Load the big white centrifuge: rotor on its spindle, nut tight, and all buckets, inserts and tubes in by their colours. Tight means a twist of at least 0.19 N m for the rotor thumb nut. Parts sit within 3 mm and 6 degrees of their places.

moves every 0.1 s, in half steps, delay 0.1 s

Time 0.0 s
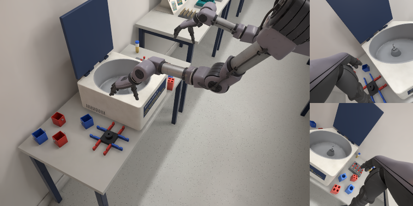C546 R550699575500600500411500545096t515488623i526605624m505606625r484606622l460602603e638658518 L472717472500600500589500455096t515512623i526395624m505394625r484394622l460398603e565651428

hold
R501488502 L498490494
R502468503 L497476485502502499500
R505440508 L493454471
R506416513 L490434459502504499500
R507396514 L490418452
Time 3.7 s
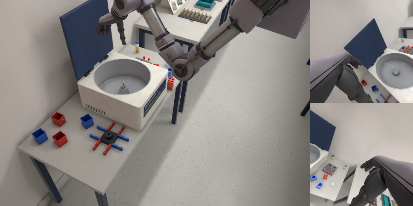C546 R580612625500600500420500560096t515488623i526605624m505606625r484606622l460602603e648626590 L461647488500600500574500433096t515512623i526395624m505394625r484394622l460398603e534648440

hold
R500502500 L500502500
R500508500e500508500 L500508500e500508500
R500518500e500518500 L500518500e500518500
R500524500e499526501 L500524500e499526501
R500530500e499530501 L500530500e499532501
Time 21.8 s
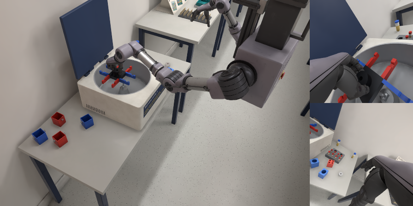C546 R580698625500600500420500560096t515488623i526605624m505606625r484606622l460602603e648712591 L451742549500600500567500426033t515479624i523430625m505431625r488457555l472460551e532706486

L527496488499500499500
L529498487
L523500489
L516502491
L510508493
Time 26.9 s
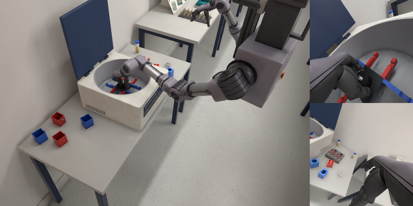C546 R580698626500600500420500560096t515488623i526605624m505606625r484606622l460602603e648712590 L459763545500600499567499426039t516482625i523428625m505429625r488457555l472460551e540718482

L500462497t500505499i501492500m500491500r500502504l500501503
L499434493t500507500i501491500m500488500r500503506l501502505
L500416483500498500500i501492500r500503507l501502506
L503406459500496500500i500496500m500496500r500501506l500501505
L502408435499494499500t499500500i500499500m500501500r500500505l500501504
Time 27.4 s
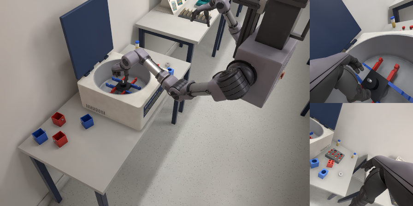C546 R580698626500600500420500560096t515488623i526605624m505606625r484606622l460602603e648712590 L459747542500600499568499427056t515489624i524418625m505417625r489460562l473462556e540717482

L501418419499494499500i500501500
L501422411500494500500t500499500
L503430404499492499500
L501434400500492497500
L501440400500492497500
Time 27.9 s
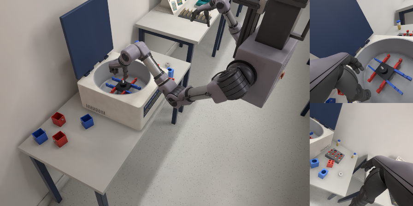C546 R580698626500600500420500560096t515488623i526605624m505606625r484606622l460602603e648712591 L459725519500600499573500432055t515488624i524418625m505418625r489460566l473463559e536721474

L503442395499492499500
L502444394500492500500
L500446392501494501500
L500450390504494502500
L500452390506494500500
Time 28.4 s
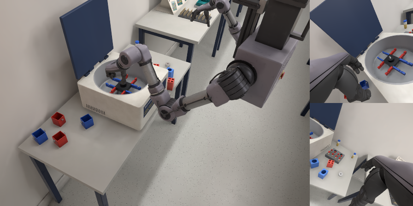C546 R580698626500600500420500560096t515488623i526605624m505606625r484606622l460602603e648712591 L460709490498600501577502437055t515488624i524418625m505418625r489460566l473463559e525723454

L502456397500496497500
L504462411496496496500
L503472434496496496500
L501480455497496497500
L501490477
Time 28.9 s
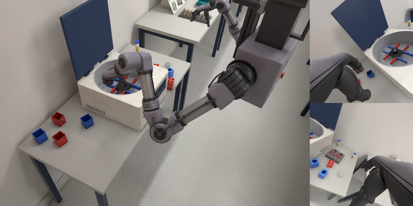C546 R580698625500600500420500560096t515488623i526605624m505606625r484606622l460602603e648712591 L461699467500600500580500440055t515488624i524418625m505418625r489460566l473463559e515715416

hold
hold
hold
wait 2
L500502500
hold
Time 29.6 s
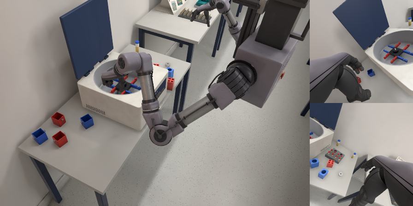C546 R580698626500600500420500560096t515488623i526605624m505606625r484606622l460602603e648712591 L461698465500600500580500441055t515488624i524418625m505418625r489460566l473463559e514712410

hold
L499500499
hold
hold
B501503504
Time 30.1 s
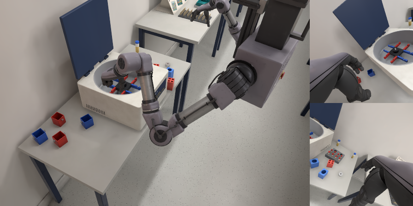C546 R580698625500600500420500560096t515488623i526605624m505606625r484606622l460602603e648712591 L461698465500600500580500441055t515488624i524418625m505418625r489460566l473463559e514712410

B503510515
B507521530
B510531544
B512540556
B512546565
